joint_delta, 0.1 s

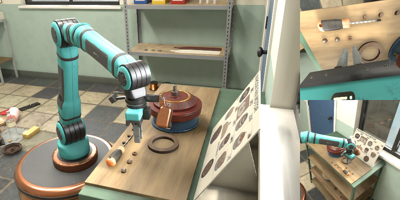R joints 43 12 88 0 80 -44, 591 -486 87, 0 0 -100, -2 100 0, 15. Base. Camera 832 -1323 620, -21 89 -41, 98 21 -4

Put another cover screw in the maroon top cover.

R530514492500496278500 B500500500
